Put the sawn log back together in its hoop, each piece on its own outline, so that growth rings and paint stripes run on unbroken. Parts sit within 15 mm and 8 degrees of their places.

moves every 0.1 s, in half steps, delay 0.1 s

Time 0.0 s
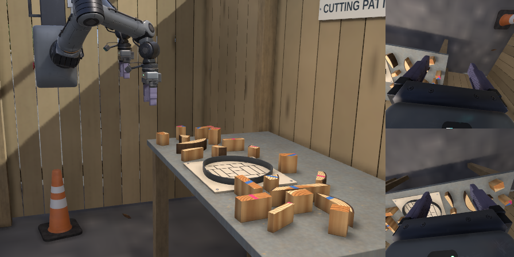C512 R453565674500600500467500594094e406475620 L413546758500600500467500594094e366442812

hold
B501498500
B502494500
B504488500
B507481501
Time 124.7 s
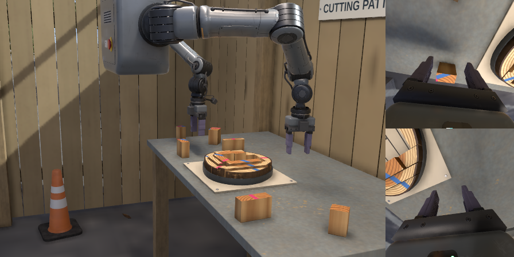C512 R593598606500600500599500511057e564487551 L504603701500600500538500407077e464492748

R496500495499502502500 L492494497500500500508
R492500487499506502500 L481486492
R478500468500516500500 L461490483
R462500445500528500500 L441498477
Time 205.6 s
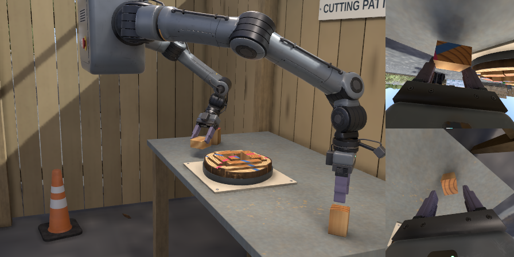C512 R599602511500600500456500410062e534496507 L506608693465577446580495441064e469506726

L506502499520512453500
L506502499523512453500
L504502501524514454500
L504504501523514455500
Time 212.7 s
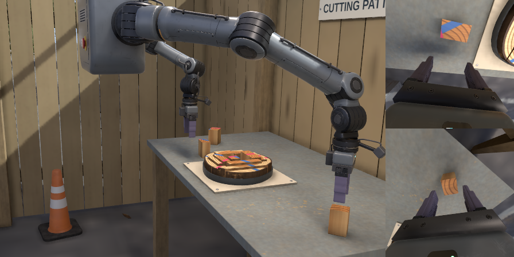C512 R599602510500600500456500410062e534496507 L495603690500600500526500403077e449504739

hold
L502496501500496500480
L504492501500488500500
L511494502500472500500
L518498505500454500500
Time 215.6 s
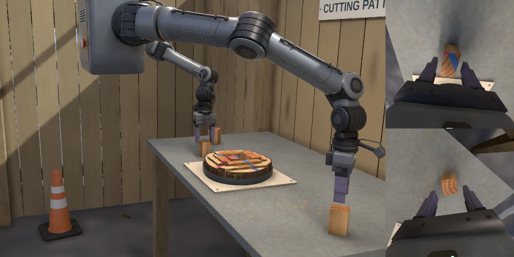C512 R599602510500600500456500410062e534496507 L512612695501600500596499527057e457511733

hold
L500500500500500500472
hold
hold
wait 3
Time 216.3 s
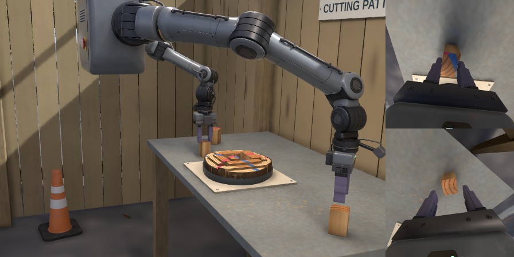C512 R599602510500600500456500410062e534496507 L512612695501600500596499527036e457511733

L500498500
L501490498502502501492
L502474497502506501500
L506442487500520500500e509466504
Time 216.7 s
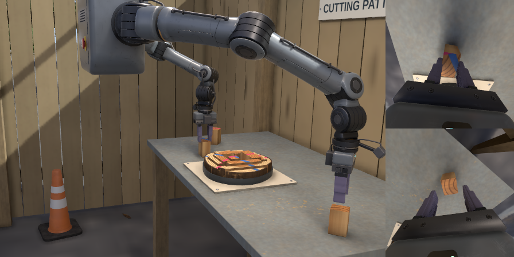C512 R599602510500600500456500410062e534496507 L512610694500600501597500526035e458510733

L510416475499536502500e519438504
L516406462499558502500e536414493
L521414449500576500500e544420482
L522442443500586500500e553428468
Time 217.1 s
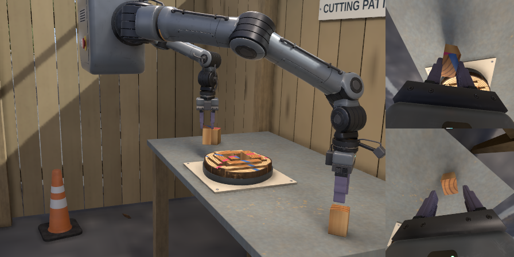C512 R599602511500600500456500410062e534496507 L515590686501600500599499483035e465494731

L520472439501590503500e556448461
L523488438500592500500e550470455
L523498438500594500500
L523500441500594500500
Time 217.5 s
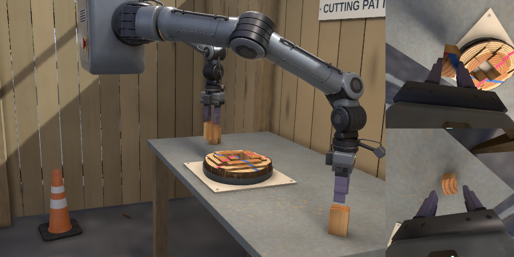C512 R599602510500600500456500410062e534496507 L520586673500600501564500423035e476486722

L525500439500592500500
L523500438500592500500
L523500438500594500500e539480447
L523498438500594500500e537490443
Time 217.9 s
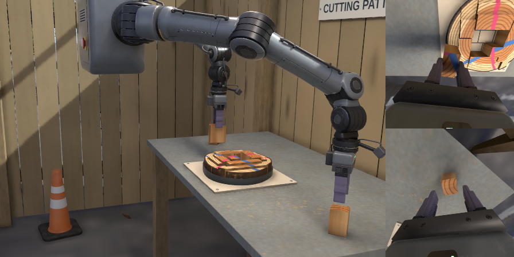C512 R599602510500600500456500410062e534496507 L525586659500600501497501400035e485483710

L525498439500592500500
L522500440499592502500
L522500440499592502500
L522502443498588499500
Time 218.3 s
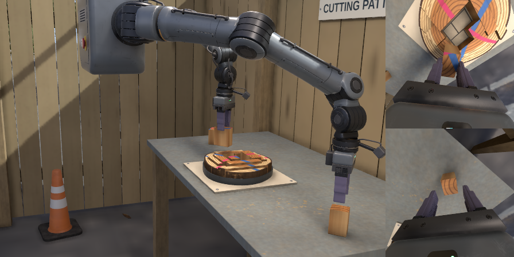C512 R599602510500600500456500410062e534496507 L530586645499600500433500426035e493481697

L519506450500578500500
L513510463500558500500
L509512477500538500500
L505508489500518500500
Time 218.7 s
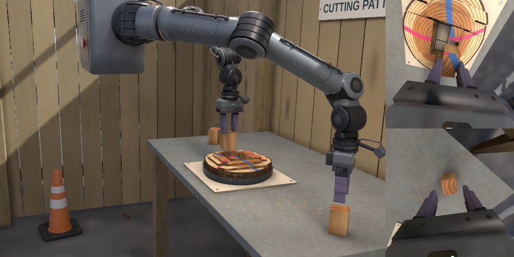C512 R599602510500600500456500410062e534496507 L533588637500600500407500464035e496480687

L502502497500506500500
hold
hold
L500500500
hold
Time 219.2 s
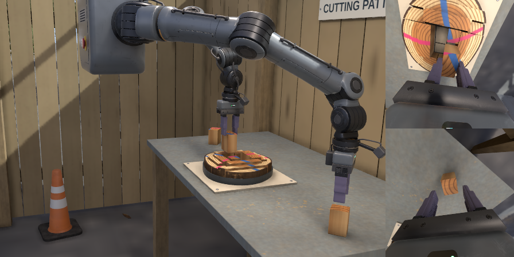C512 R599602510500600500456500410062e534496507 L534589636500600500406500466035e496480687

hold
R500508500 L498506499499500502500
R501518498 L497514501498500503500
R501528498 L497522501
R500532500 L500528500
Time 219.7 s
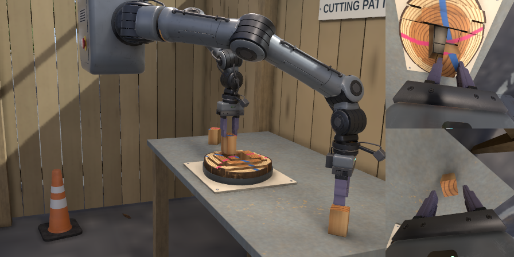C512 R599606510500600500456500410062e534499509 L533592636498600500406498466035e497482686

R500532500 L501534498
R500528500 L500538500
R500520500 L502538501
R500510500 L500540500
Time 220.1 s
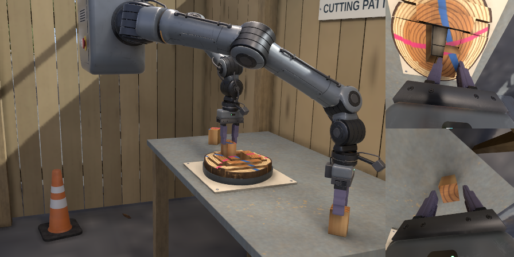C512 R599612510500600500456500410062e535503511 L533600636498600500406498466035e497488685

R500504500 L498540499
L496538499
L498528499
L498518499
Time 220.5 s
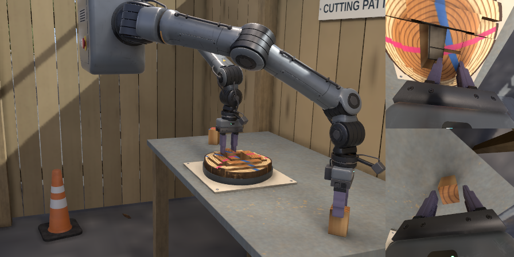C512 R599613510500600500456500410062e535503512 L533608636498600499406498466035e498493683

L500510500
L499506502
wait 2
R500500500500500500472 L500502500500500500532
hold
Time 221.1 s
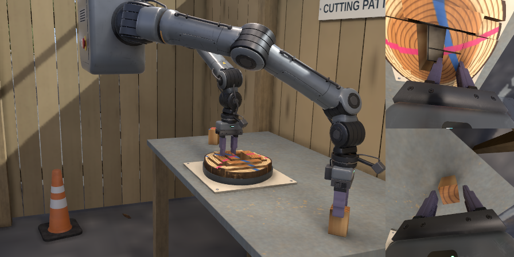C512 R599613510500600500456500410062e535503512 L533609636499600499406498466035e497494683

hold
hold
hold
hold
hold
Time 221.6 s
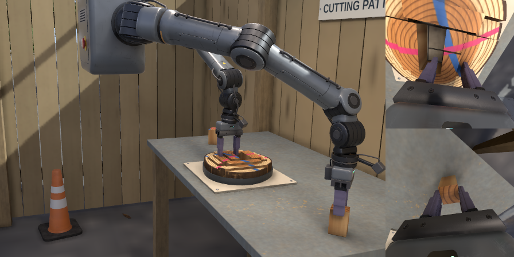C512 R599613510500600500456500410041e535503512 L533610636498600499406498466068e497495683

hold
R500494500500500500492 L500494500
R500484500 L500482500
R498460511500498500500 L499466504500498500500
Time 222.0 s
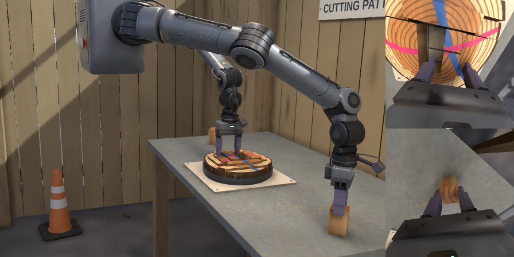C512 R599611510500600500456500410041e535502511 L533608636498600499406498466067e497493683

R490428525500496500500 L499454509500494500500e499462516
R480408547502492501500 L499460526500484500500
R466404574502486501500 L498480552500468500500
R457424599500482500500e487448477 L494496583502450501500
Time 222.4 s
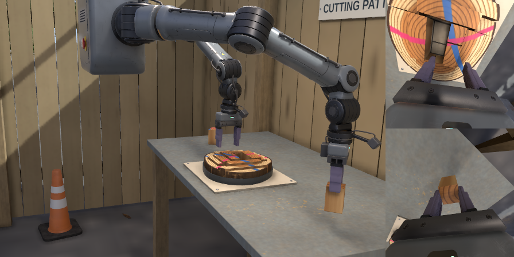C512 R595593520501600500462500408041e531490501 L532600642499600499411499454067e496487690

R451454614499480502500 L493500609502436501500
R449480620501480503500 L493500624502426501500
R448494622502480501500 L491500630502422501500
R446498621500480500500 L491502630500422500500
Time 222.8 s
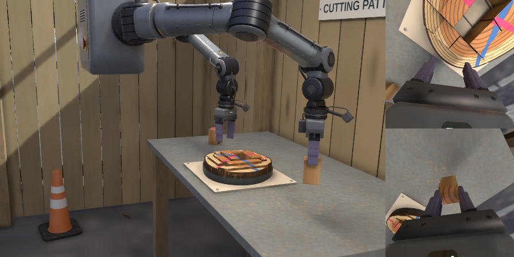C512 R584586546501600500476500403041e532486504 L531600668498600500448499414067e486489709

R448500622500480500500e527494550 L492502628500422500500
R449500620502478501500 L493500631502420501500
R450498619502478501500 L493500631503420499500e448502554
R449500618500480500500 L492500628503422499500
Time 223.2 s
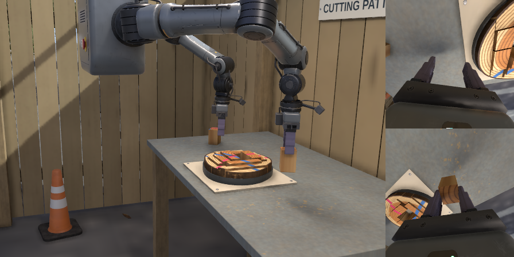C512 R572586573500600500492500400041e538485516 L529600697499600499507499400067e474491724

R448500619500480500500 L492500628502422501500
R448500619501480503500 L493500631502420501500
R450500619502480501500 L493500631501420498500
R449500620500478500500e516502601 L494500626501424498500
